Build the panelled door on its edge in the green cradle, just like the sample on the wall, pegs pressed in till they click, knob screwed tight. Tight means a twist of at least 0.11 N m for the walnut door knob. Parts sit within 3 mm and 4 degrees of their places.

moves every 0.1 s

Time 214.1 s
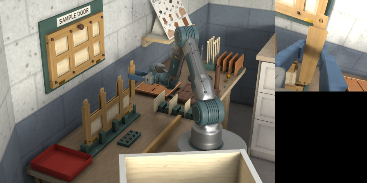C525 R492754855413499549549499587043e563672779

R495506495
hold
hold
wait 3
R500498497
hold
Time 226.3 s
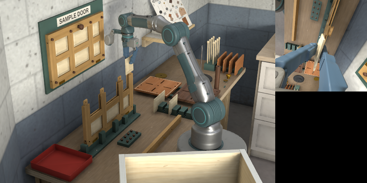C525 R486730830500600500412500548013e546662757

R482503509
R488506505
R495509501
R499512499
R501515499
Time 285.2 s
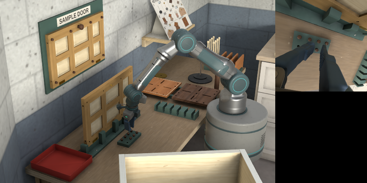C525 R490806781494595530549477584020e559680780

R500505478494502485500
R501509489496501492500
R502510497
R502505501
hold
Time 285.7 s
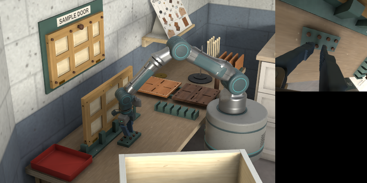C525 R489810774511597522546475585020e553687779

hold
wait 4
R502504501500500499500
R502510502
R502515502501500499500
R502516501
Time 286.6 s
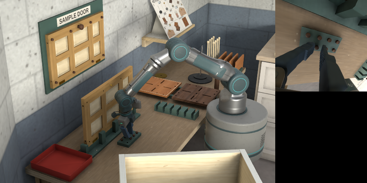C525 R489814774513597523546474585020e552690778

R502514500500500499500
R501512500
R501509500
R501506500
R501503500
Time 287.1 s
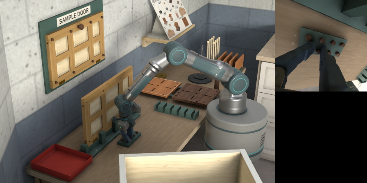C525 R489819774513596523546474585020e549694778

hold
R501503500500500500490
hold
hold
R502502501
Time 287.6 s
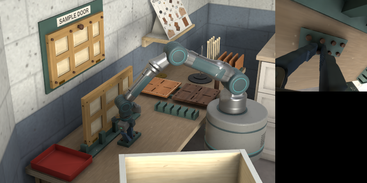C525 R489820774513597523546474585012e549694778

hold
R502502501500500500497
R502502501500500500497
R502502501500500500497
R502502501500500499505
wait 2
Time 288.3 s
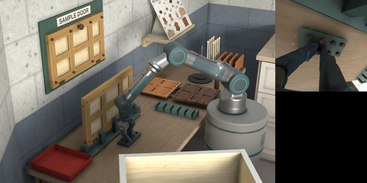C525 R489820774513596523546473585012e549694777

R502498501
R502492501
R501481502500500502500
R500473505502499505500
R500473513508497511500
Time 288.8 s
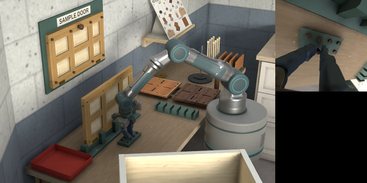C525 R489814775510597524546474585012e552689778

R499478521514495517500
R498481524516493521500
R498482524516493522500
R498485524516494521500
R498488524515494520500
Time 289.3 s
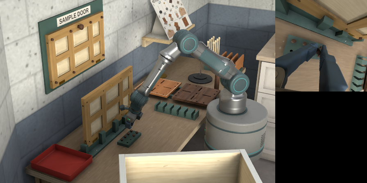C525 R488804787475585547548468582012e562677776

R498490525515494520500
R499490525515494521500
R499492526516493521500
R499493527517493522500
R499496528517493523500
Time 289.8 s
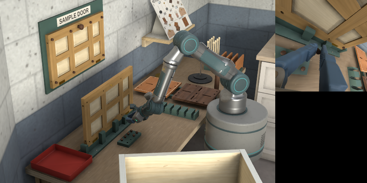C525 R487800800444554562551463578012e561679774

R499498528518492525500
R499502529519492526500
R499505527519492526500
R495507523514493520500
R491506517509496513500
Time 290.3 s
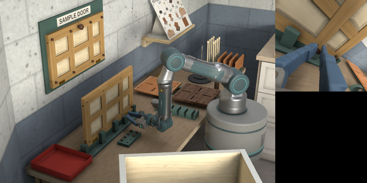C525 R486802813423510563556462574012e545704776

R490503512
R492502507
R496500504
hold
R501499500
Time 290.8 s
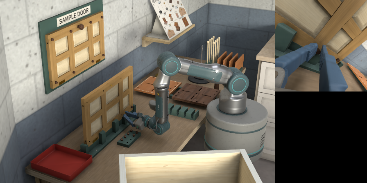C525 R482804818422501562557463573012e542709779

hold
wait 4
R499498501
R496497501500501501500
R495497501
R495498502
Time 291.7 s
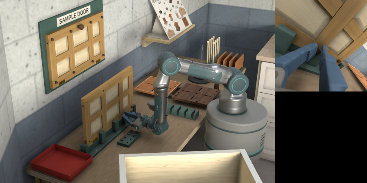C525 R480803818422500563558463573012e542709779

R496499503500501500500
R496499504
R496499503
R496499504
hold
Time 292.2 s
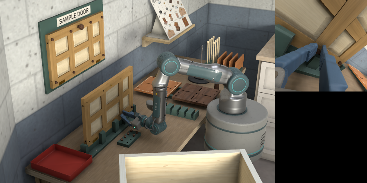C525 R477804820423501563559463572012e541710781

R499499502
R500499501
hold
R501499501500500500510
R502499500500500500506
R503499499
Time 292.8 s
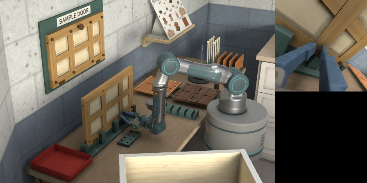C525 R477804820423501563559463572022e541710781

hold
hold
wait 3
R506498499
R510498497500499500488
R511499494499497499500
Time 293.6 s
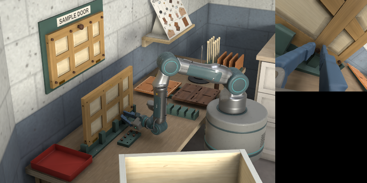C525 R479804819422501563558463572018e542710780

R509500492498494498500
R504501492497489496500
R498502493497486495500
R494501497498490496500
R493500501499495498500
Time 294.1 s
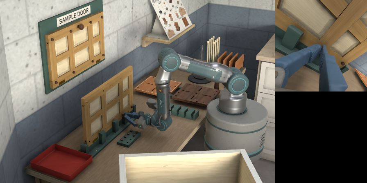C525 R480805815413508549543463582003e542705784

R492499504499498499500
R492499505
R491499506
R491499505
R493498504
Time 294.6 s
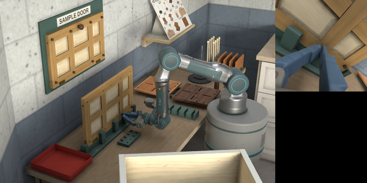C525 R477805816412510547541463583003e542705787

hold
R493498504
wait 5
R497498502
R502498499
R515498493500500500500
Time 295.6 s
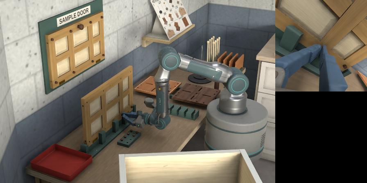C525 R477805816412510547541463583003e542705786

R526496486498501498518
R525491482493505489500
R515487482488509480500
R510486482486511475500
R508489482486510475500
